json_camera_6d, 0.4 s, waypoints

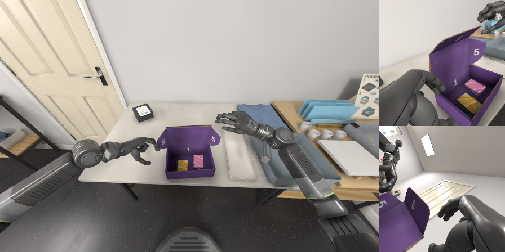R 141 -9 550, -71 -8 70, -57 -52 -64, 52, tips 15 13 125, 23 80 126, 7 80 126, -10 40 66, -22 39 59. L -158 126 543, 55 63 55, -37 77 -52, 53, tips 15 -13 124, 23 -80 125, 6 -81 125, -10 -40 66, -22 -40 60. Base. Head 0 41. Camera 1408, 0 -73 -68
{"right": {"position": [0.141, -0.009, 0.550], "rotation": [-0.412, 0.853, -0.321, -0.572, -0.517, -0.637], "gripper": 0.052, "thumb": [0.015, 0.013, 0.125], "index": [0.023, 0.080, 0.126], "middle": [0.007, 0.080, 0.126], "ring": [-0.010, 0.040, 0.066], "little": [-0.022, 0.039, 0.059]}, "left": {"position": [-0.158, 0.126, 0.543], "rotation": [0.751, -0.085, -0.655, -0.369, 0.769, -0.523], "gripper": 0.053, "thumb": [0.015, -0.013, 0.124], "index": [0.023, -0.080, 0.125], "middle": [0.006, -0.081, 0.125], "ring": [-0.010, -0.040, 0.066], "little": [-0.022, -0.040, 0.060]}, "base": [0.000, 0.000, 0.000], "head": [0.001, 0.721]}

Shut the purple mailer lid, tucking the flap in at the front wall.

{"right": {"position": [0.152, -0.006, 0.565], "rotation": [-0.407, 0.673, -0.617, -0.539, -0.723, -0.433], "gripper": 0.052, "thumb": [0.015, 0.013, 0.124], "index": [0.023, 0.080, 0.126], "middle": [0.006, 0.081, 0.125], "ring": [-0.009, 0.040, 0.065], "little": [-0.021, 0.039, 0.059]}, "left": {"position": [-0.202, 0.069, 0.568], "rotation": [0.506, -0.234, -0.830, -0.436, 0.761, -0.480], "gripper": 0.052, "thumb": [0.015, -0.013, 0.124], "index": [0.023, -0.080, 0.125], "middle": [0.006, -0.080, 0.125], "ring": [-0.010, -0.040, 0.065], "little": [-0.021, -0.040, 0.060]}, "base": [0.000, 0.000, 0.000], "head": [0.001, 0.721]}
